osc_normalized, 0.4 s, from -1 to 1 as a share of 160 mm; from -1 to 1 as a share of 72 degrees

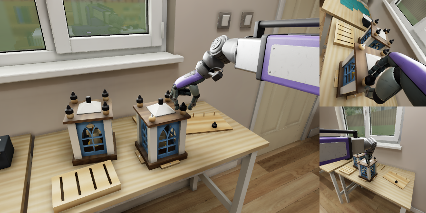R 656 59 228, 6 -4 -100, 57 82 0, 30, tips 15 25 122, 23 70 123, 6 70 123, -9 32 79, -18 32 70. Base. Camera 84 392 550, 82 -35 -44, -39 -92 1

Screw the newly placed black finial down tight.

[-0.003, -0.001, -0.003, -0.001, 0.000, -0.003, 0.61, -0.001, 0.026, 0.006, -0.003, -0.059, 0.000, 0.000, -0.045, 0.000, 0.000, 0.000, 0.000, 0.000, 0.000, 0.000, 0.000, 0.000, 0.000]
